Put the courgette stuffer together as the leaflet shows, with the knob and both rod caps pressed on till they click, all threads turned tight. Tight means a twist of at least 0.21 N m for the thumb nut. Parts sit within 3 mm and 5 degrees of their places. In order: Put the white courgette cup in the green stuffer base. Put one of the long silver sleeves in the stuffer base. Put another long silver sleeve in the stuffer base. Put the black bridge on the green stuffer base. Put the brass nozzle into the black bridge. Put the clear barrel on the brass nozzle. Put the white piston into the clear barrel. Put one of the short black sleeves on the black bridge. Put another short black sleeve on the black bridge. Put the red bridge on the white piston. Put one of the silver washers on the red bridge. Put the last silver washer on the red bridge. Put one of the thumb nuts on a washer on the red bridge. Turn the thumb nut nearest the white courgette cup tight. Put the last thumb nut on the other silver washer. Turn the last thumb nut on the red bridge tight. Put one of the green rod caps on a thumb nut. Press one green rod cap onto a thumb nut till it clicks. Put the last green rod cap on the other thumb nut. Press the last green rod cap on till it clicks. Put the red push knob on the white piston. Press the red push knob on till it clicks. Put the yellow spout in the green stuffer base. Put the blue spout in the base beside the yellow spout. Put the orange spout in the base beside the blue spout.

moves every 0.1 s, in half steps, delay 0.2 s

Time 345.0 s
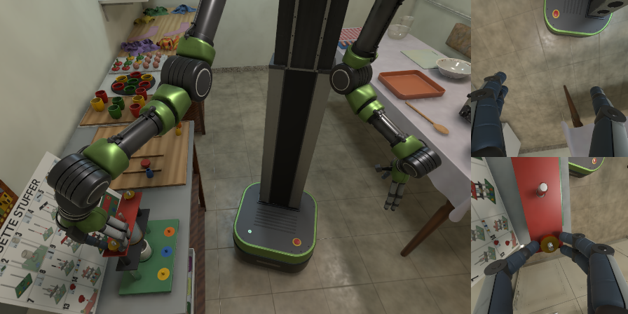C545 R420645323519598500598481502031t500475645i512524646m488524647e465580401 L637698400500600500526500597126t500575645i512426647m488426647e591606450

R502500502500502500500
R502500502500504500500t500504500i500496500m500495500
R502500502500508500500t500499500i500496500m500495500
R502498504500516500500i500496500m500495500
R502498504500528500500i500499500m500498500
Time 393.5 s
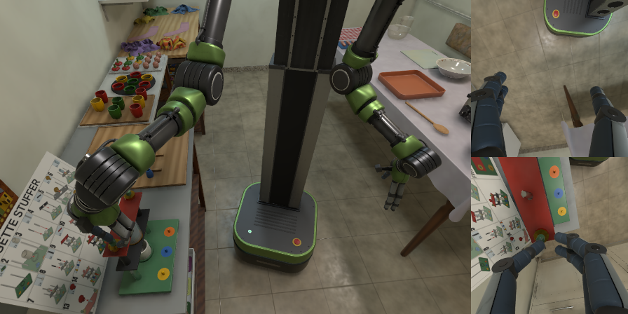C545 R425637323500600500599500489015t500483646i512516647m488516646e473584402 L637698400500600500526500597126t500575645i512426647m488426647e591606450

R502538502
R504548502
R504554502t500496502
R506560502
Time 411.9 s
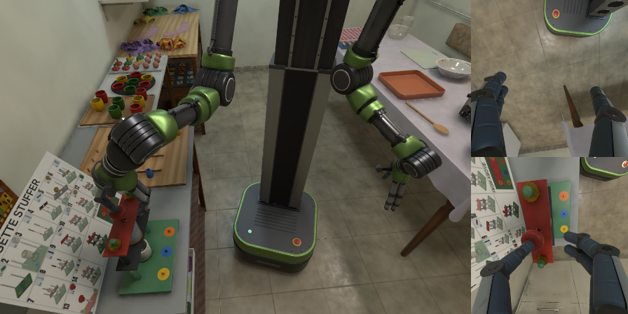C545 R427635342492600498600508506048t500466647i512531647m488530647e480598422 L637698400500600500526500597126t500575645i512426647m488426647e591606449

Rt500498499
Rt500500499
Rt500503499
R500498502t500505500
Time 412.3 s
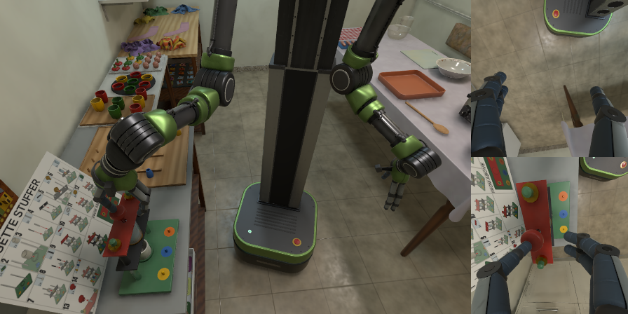C545 R427635342493600498600507506051t500463646i512531647m488530647e480599422 L637698400500600500526500597126t500575645i512426647m488426647e591606450

hold
R500494504t500503500
R500480502
R500466502
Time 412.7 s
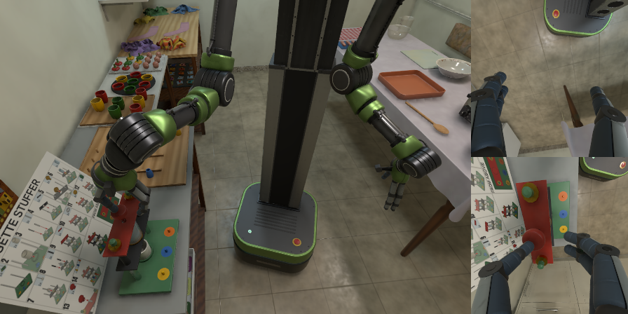C545 R427635342493600498600507506046t500467646i512531647m488530647e480599422 L637698400500600500526500597126t500575645i512426647m488426647e591606450

R500460502
R500464502
hold
R502488502
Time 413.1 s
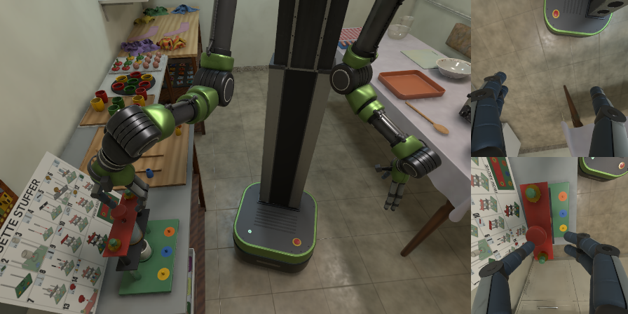C545 R427630342493600498600507506046t500468646i512531647m488530647e479598421 L637698400500600500526500597126t500575645i512426647m488426647e591606450

hold
hold
hold
B501502500
B505509500
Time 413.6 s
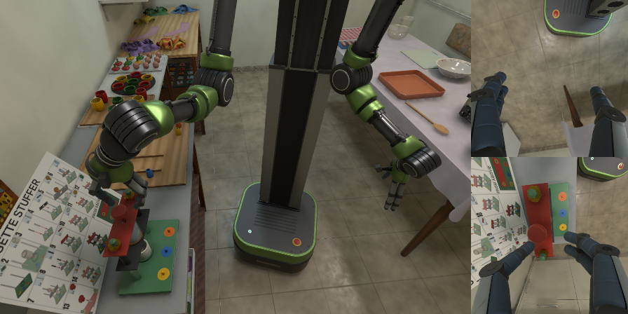C545 R427628342493600498600507506046t500468646i512531647m488530647e479598421 L637698400500600500526500597126t500575645i512426647m488426647e591606450

B513522499
B520534499
B525543499
B528548500
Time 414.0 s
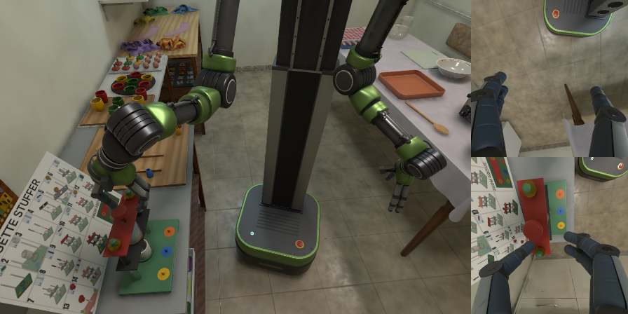C545 R430628338494600498600506506046t500468646i512531647m488530647e483598417 L641697396500600499526500597126t500575645i512426647m488426647e595606446

B528548500
B525543499
B519533499
B512520499
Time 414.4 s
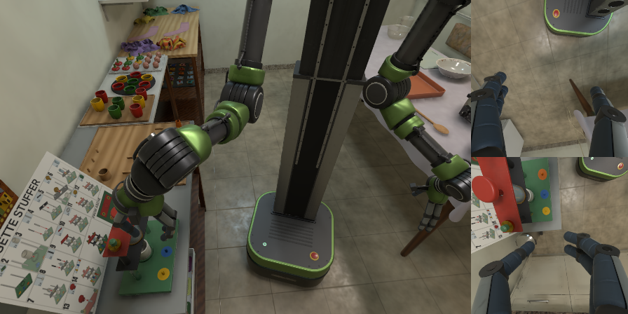C545 R450628319493600499600507506046t500468646i512531647m488530647e499598401 L659698377500600500526500597126t500575645i512426647m488426647e611606429

hold
hold
hold
hold
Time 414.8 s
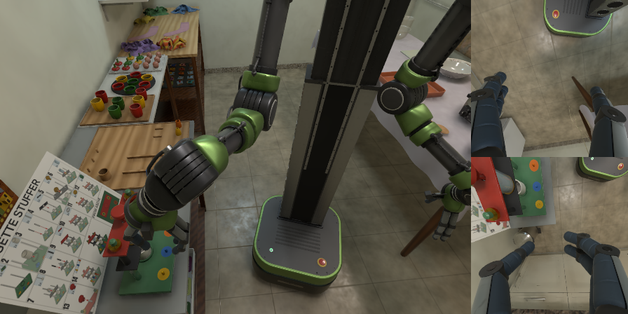C545 R455628314493600499600507505046t500468646i512531647m488530647e507598394 L665698371500600500526500597126t500575645i512426647m488426647e619606422

hold
hold
hold
hold
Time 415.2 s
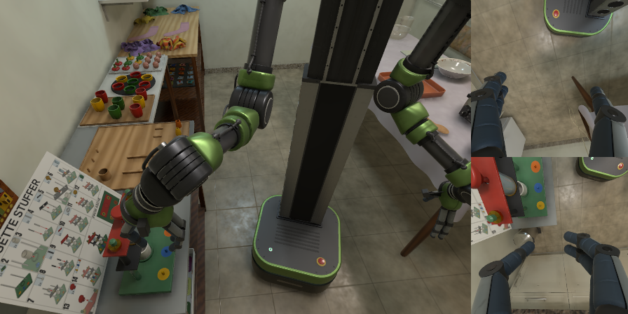C545 R454628315493600498600507505046t500468646i512531647m488530647e506598394 L664698372500600500526500597126t500575645i512426647m488426647e619606422

R497498508
hold
hold
hold
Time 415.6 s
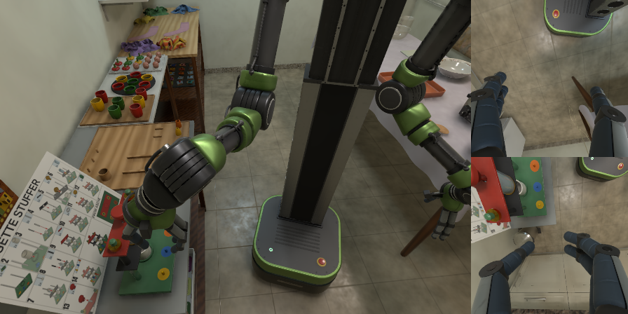C545 R454628315493600498600507505046t500468646i512531647m488530647e507598393 L664698371500600500526500597126t500575645i512426647m488426647e619606421

hold
R502500500 L502502500
R502510502e500512500 L500512502e500512500
R500526504e500528500 L500528504e500528500
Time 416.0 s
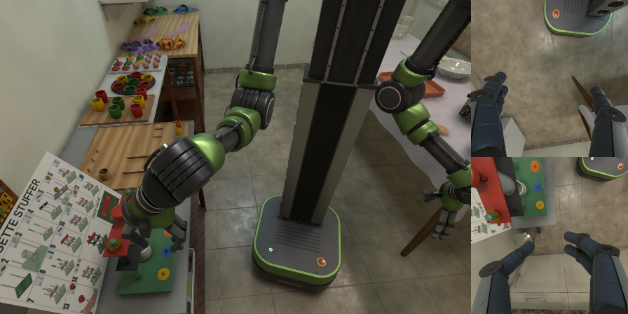C545 R454628315493600498600507505046t500468646i512531647m488530647e506598394 L664698371500600500526500597126t500575645i512426647m488426647e619606421

R500542504e500544500 L500542504e500544500
R500546502e500550498 L500546502e500550500
R500540502e500542498 L500540500e500542500
hold
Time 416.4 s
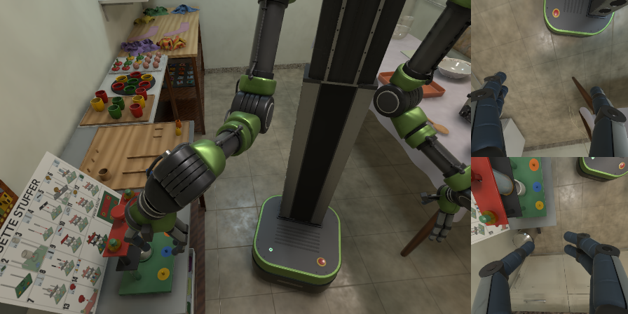C545 R454633315493600498600507505046t500468646i512531647m488530647e507601394 L664703372500600500526500597126t500575645i512426647m488426647e619609421

R502508502
L502502502
hold
hold
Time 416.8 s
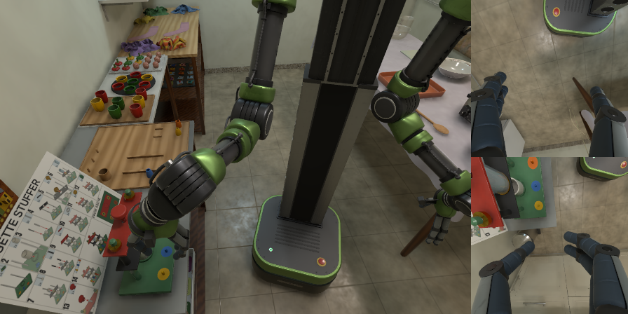C545 R454637315493600498600507505046t500468646i512531647m488530647e507606394 L664706371500600500526500597126t500575645i512426647m488426647e619615422

hold
R497504520500506500500
R493506542498514502500
R489512575498526502500
R486516599498534502500
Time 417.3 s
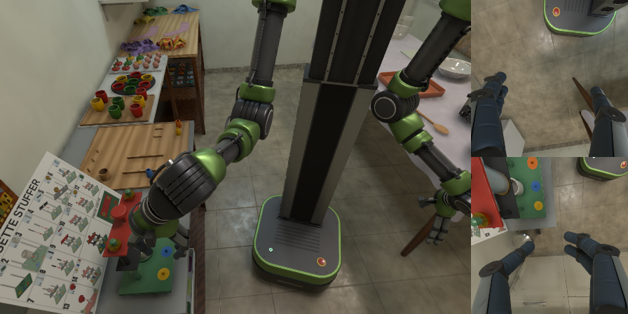C545 R454637315493600498600507505046t500468646i512531647m488530647e507607394 L664706371500600500526500597126t500575645i512426647m488426647e619615421

R482520619498542502500
R478522631496546502500
R477524637496548504500
R477524639498548504500
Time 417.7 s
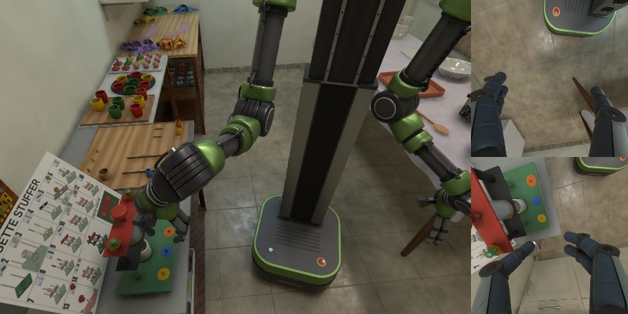C545 R452640329492600498599508488046t500468646i512531647m488530647e508611403 L664706371500600500526500597126t500575645i512426647m488426647e619615421

R479524639498550504500
R479524639498550504500
R479526639498550502500
R479526639498548502500
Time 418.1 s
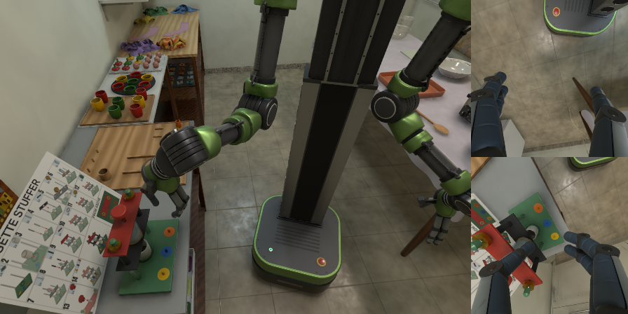C545 R448644351490599498592509462046t500468646i512531647m488530647e512615416 L664706371500600500526500597126t500575645i512426647m488426647e619615421

R479526639498548502500
R479526639498548504500
R479526639498550504500
R479526641498550504500
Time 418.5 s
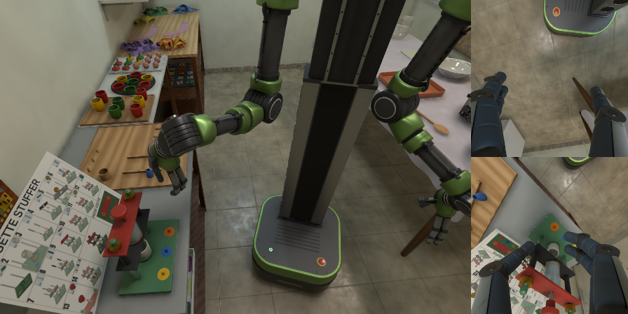C545 R444648373489599499578508438046t500468646i512531647m488530647e517616427 L664706371500600500526500597126t500575645i512426647m488426647e619615421

R479526639498550504500
R479526639498548504500
R479526639498548504500
R479528639498548504500
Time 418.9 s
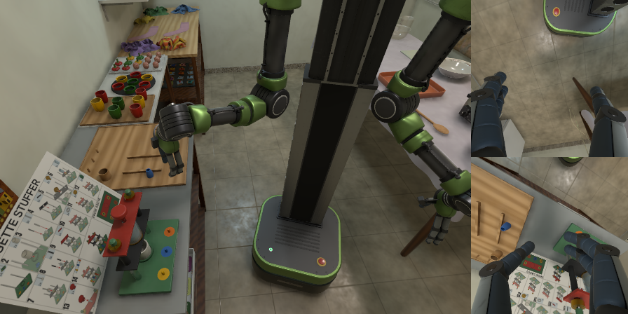C545 R440652396487599501557508418046t500468646i512531647m488530647e524617434 L664706371500600500526500597126t500575645i512426647m488426647e619615421

R479528639498550504500
R479528639498550504500
R479528637498550504500
R479530637498548502500
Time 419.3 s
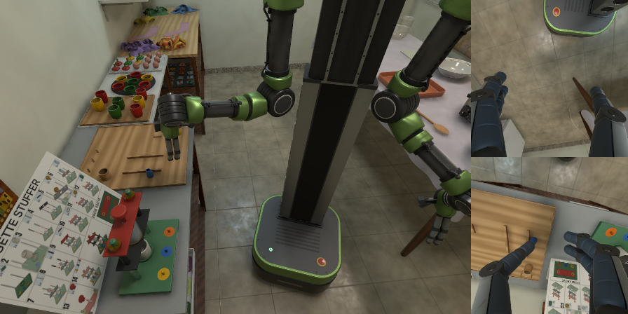C545 R437657418485599502533507406046t500468646i512531647m488530647e528617436 L664706372500600500526500597126t500575645i512426647m488426647e619615421

R477530637498548504500
R477532637498548502500
R477532637498550504500
R477534637498550504500
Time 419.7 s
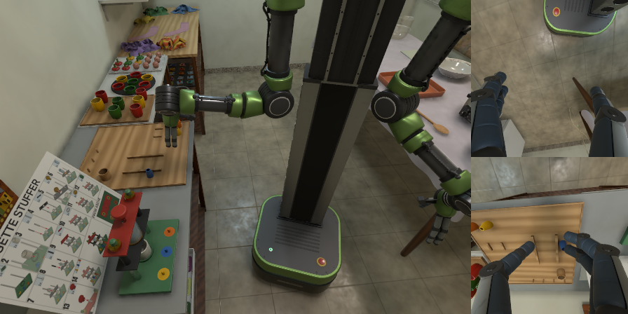C545 R433662441485599504506505400046t500468646i512531647m488530647e527617434 L664706372500600500526500597126t500575645i512426647m488426647e619615421

R477536637498550504500
R477536637498548502500
R477538635498548502500
R477542633500548502500
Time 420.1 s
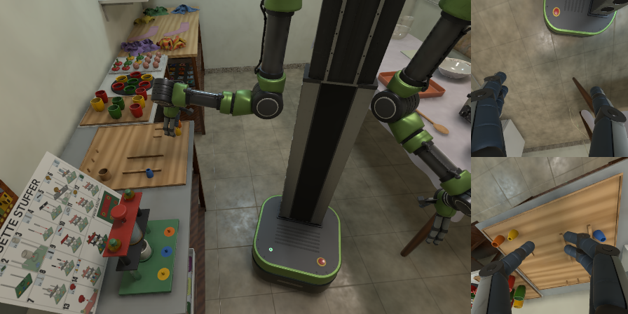C545 R430668463485599506478503402046t500468646i512531647m488530647e520617434 L664706372500600500526500597126t500575645i512426647m488426647e619615421

R480548621500546502500
R483552603500542504500
R489552571500530502500
R495546540500520502500
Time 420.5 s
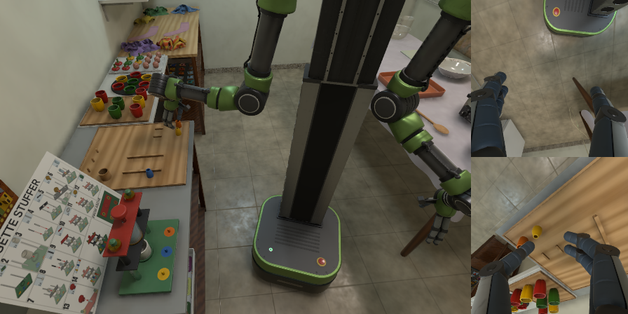C545 R425676487486599509450501413046t500468646i512531647m488530647e505615440 L664706372500600500526500597126t500575645i512426647m488426647e619615421

R499532516
hold
hold
hold
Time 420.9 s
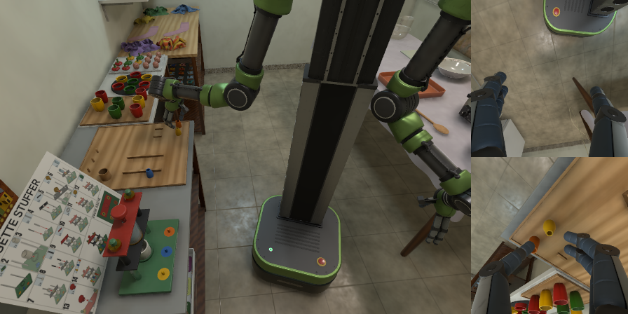C545 R424682493486599510441500419046t500468646i512531647m488530647e501614442 L664706372500600500526500597126t500575645i512426647m488426647e619615421

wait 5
Rt500501500i500499500m500499500
Rt500505499i500496499m500497499
Rt500503500i500496500m500497500
Rt500502500i500498500m500498500
Rt500505499i500496499m500496499
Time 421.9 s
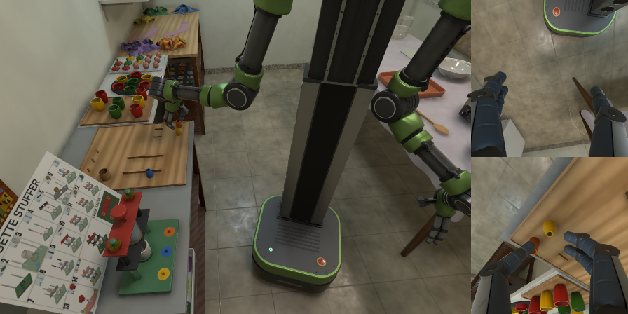C545 R424683494486598511440500420043t500469645i512530647m488530646e500614442 L664706372500600500526500597126t500575645i512426647m488426647e619615421

Rt500501500i500499500m500499500
Rt500504500i500497500m500497500
Rt500500501i500500501m500500501
R502506500t500504499i500497500m500497500
R504520500t500499500i500501500m500500501
R504536500
R504548500m500501500
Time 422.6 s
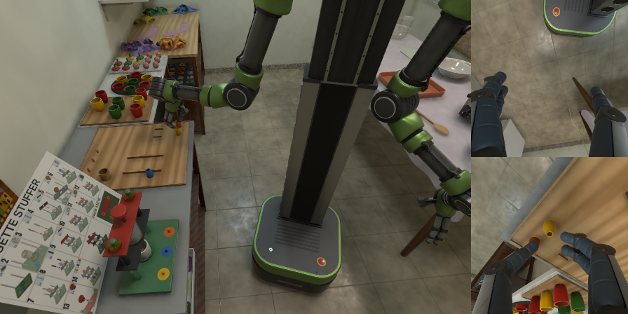C545 R424683494486598511440500420034t500474645i512525647m488526646e500614442 L664706372500600500526500597126t500575645i512426647m488426647e619615421

R502548500
R502542500
R500530500
hold
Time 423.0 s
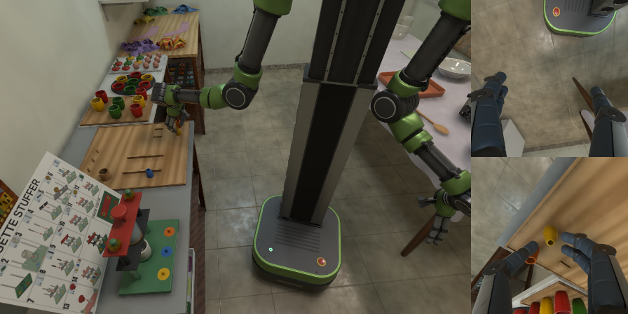C545 R425690494486599511440500420035t500474645i512526646m488526647e499613443 L664706372500600500526500597126t500575645i512426647m488426647e619615421

hold
hold
hold
Rt500504500i500496500m500496500
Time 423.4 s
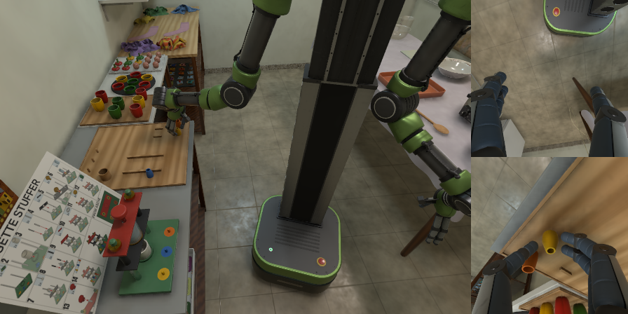C545 R424694494486598511440500420035t500473645i512526646m488526646e498613443 L664706372500600500526500597126t500575645i512426647m488426647e619615421

Ri500495500m500495500
Rt500504500
Rt500504500i500495500m500495500
Rt500504500i500495500m500495500
Rt500504500i500495500m500495500
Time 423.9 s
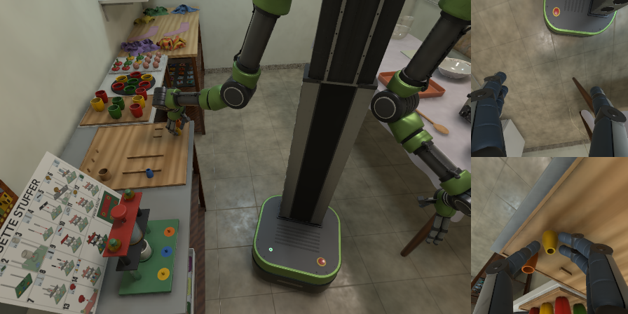C545 R424694493486598511440500420027t500477645i512522646m488521646e498613443 L664706372500600500526500597126t500575645i512426647m488426647e619615421

Rt500504500i500495500m500495500
Rt500504500i500495500m500495500
R502500500t500499500i500500501m500495500
Rt500501500i500499500m500499500
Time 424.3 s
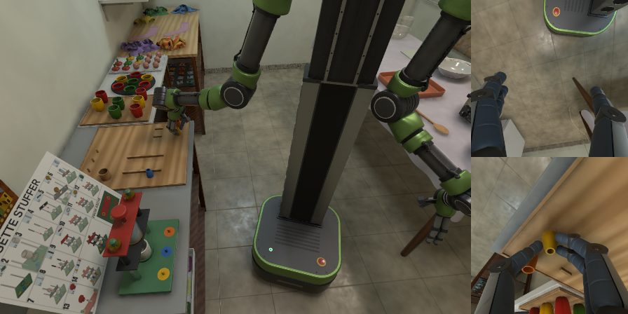C545 R424694493486598511440500420018t500482645i512517647m488516647e498613443 L664706372500600500526500597126t500575645i512426647m488426647e619615421

Rt500504499i500496499m500498499
Rt500509497i500494497m500497498
Rt500507498i500495498
Ri500495498m500496499
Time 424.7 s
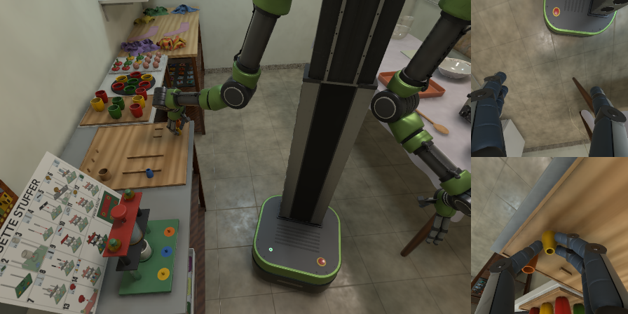C545 R425694493486598511440500420016t500482646i512516647m488515647e498613443 L664706372500600500526500597126t500575645i512426647m488426647e619615421

Rt500506498
Ri500494498
Rm500495498
Rt500507498
hold
R502488498m500496499
R502470496500498500500
R503454478500492500500
R505446446500486500500
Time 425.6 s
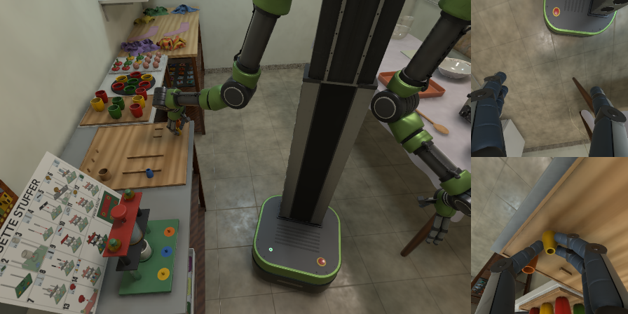C545 R425694493486598511440500420015t500483645i512516646m488514646e498613443 L664706372500600500526500597126t500575645i512426647m488426647e619615421

R510448412500480500500
R511454384500474500500
R514462371500472500500i500494498m500494498
R515470365498472500500t500507498i500493498m500493498
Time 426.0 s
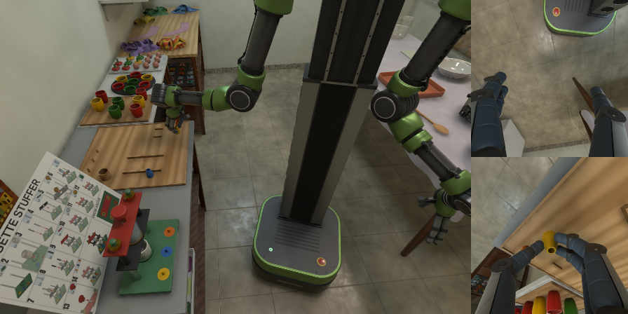C545 R425686487486598510446501416014t500484645i512515646m488515647e504615440 L664706372500600500526500597126t500575645i512426647m488426647e619615421

R515476363498472500500t500508497m500493497
R515480363498472500500
R515482361498470500500
R513482361498470500500
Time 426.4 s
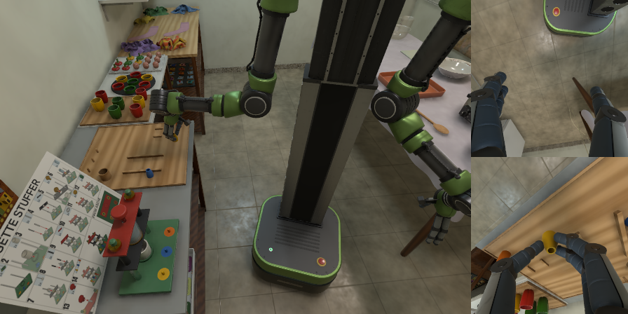C545 R427681465484598508459501409014t500483645i512515646m488514647e514616434 L664706372500600500526500597126t500575645i512426647m488426647e619615421

R513484361498470500500
R513484361498472502500
R515486361498472500500
R515488361498470500500
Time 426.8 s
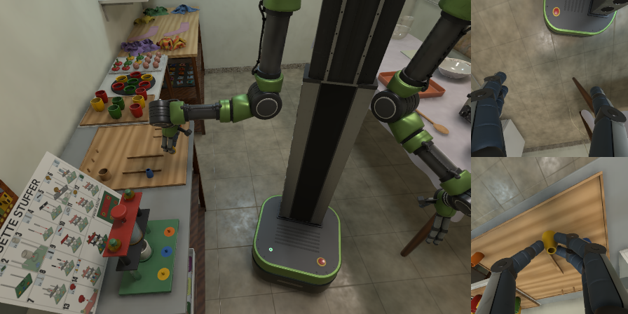C545 R429678442483598505475501403014t500484645i512515646m488514646e519617433 L664706372500600500526500597126t500575645i512426647m488426647e619615421

R513490361498470500500
R513490359498470500500
R513490359498472500500
R513490359498472500500
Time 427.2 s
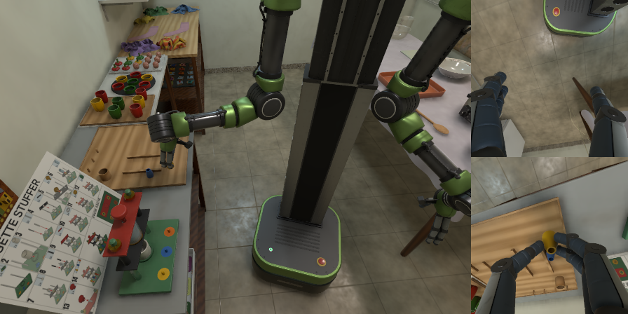C545 R431676419483598502491501400014t500484645i512515646m488514646e519617432 L664706372500600500526500597126t500575645i512426647m488426647e619615421

R513492361498472500500
R513492361498470500500
R515494361498470500500
R515494361498470500500
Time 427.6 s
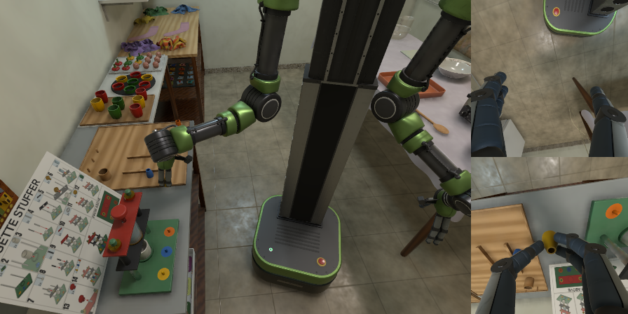C545 R433675396482598499507501400014t500484645i512515646m488514646e515616428 L664706371500600500526500597126t500575645i512426647m488426647e619615421

R515494361498472500500
R513496361498472500500
R513498361498470500500
R515500361498470500500
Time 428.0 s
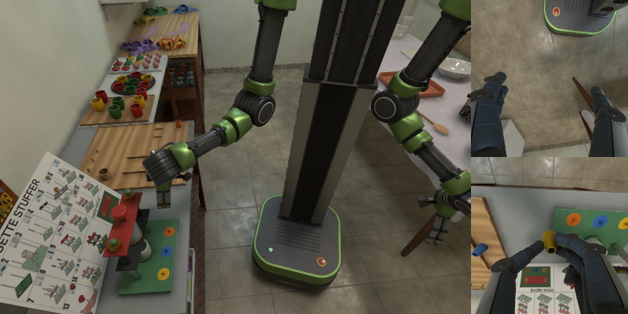C545 R435674373483598496523500403014t500484645i512515646m488514646e509615420 L664706371500600500526500597126t500575645i512426647m488426647e619615421

R515502361498470500500
R515506361498472500500
R513512367500472500500
R512522379500474500500
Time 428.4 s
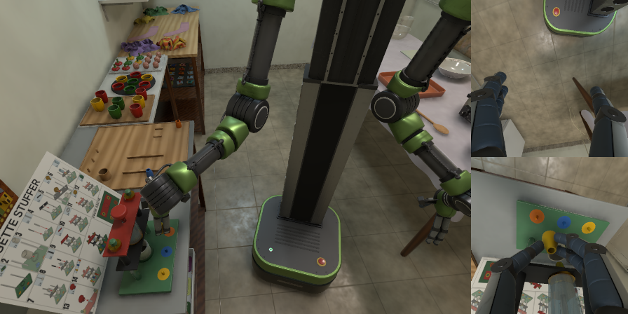C545 R437674350483598493539500408014t500484645i512515646m488514646e504611407 L664706371500600500526500597126t500575645i512426647m488426647e619615421

R510530406498478500500
R508538442498486500500
R506534474498492500500
R503522492
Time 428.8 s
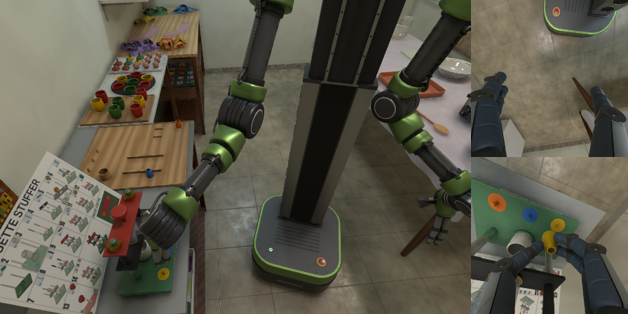C545 R439678329485598491552501415014t500484645i512515646m488514646e499604392 L664707371500600500526500597126t500575645i512426647m488426647e619615421

hold
hold
hold
hold
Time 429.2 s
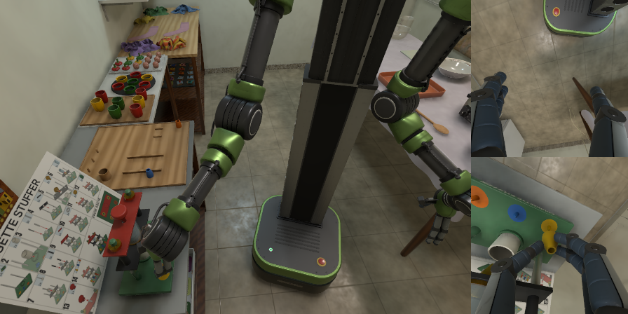C545 R439682326485598490555500417014t500484645i512515646m488514646e498602389 L664706372500600500526500597126t500575645i512426647m488426647e619615421

hold
hold
R502498504
hold
R500498504
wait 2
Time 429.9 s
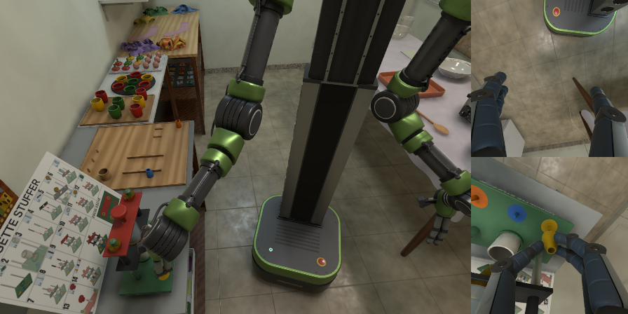C545 R439682326485598490555500417014t500484645i512515646m488514646e498602389 L664706371500600500526500597126t500575645i512426647m488426647e619615421

hold
R500502502499500492500
R500508502497500486500
R498518502497500486500
R498526502499500490500
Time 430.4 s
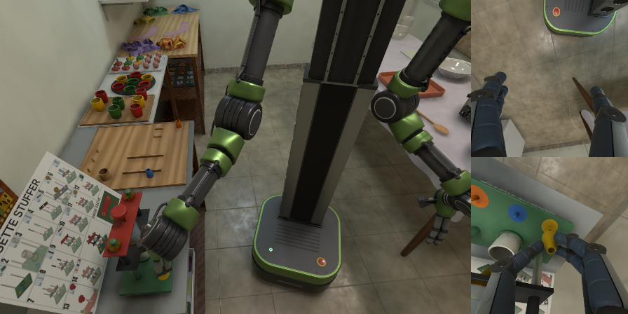C545 R439683326486598490555499417014t500484645i512515646m488514646e497602389 L664706371500600500526500597126t500575645i512426647m488426647e619615421

R498526502498500494500
R502524504
R502514502
hold
